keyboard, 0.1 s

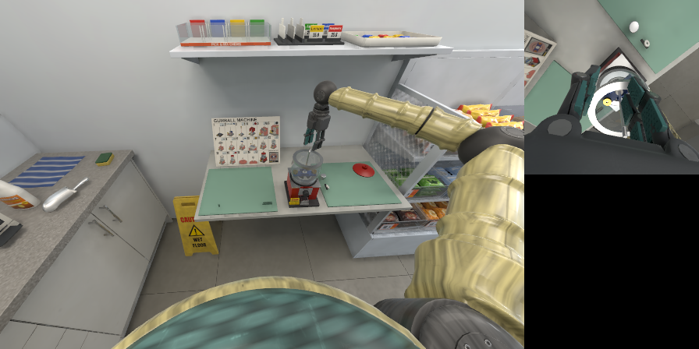R 242 474 706, -1 100 1, 55 1 -84, 45. Base. Head -14 44. Camera 759, 0 70 72, 100 0 0

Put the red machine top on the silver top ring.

> d27 f4 w8
